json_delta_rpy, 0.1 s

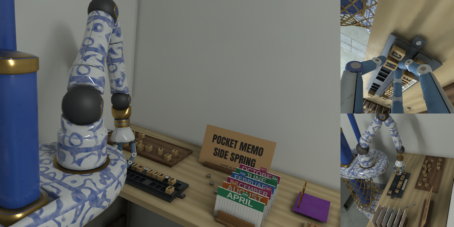R 333 54 45, -9 -20 -98, 100 -4 -9, 21, tips 0 -34 146, 10 5 146, -8 6 147. Base. Camera -536 -602 611, 84 46 -30, 51 -86 10

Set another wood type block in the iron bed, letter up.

{"arm": {"position": {"x": 1.4, "y": 0.7, "z": -0.8}, "grip": 0.04}}
